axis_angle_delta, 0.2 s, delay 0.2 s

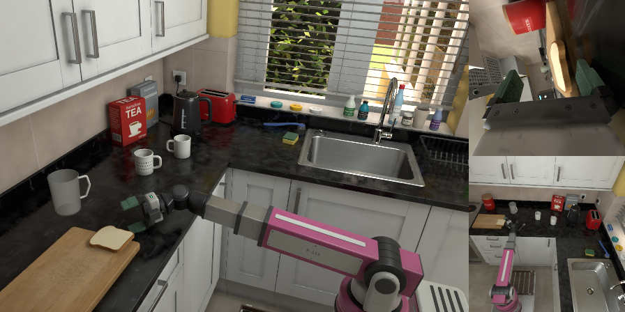R 766 117 64, 70 70 -17, -11 -13 -98, 94. Camera 200 1023 822, 21 -87 -45, -96 -27 6

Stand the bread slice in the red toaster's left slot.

position: 0.2 0.5 -0.3; rotation: 0.12 0.27 -0.95 1.6
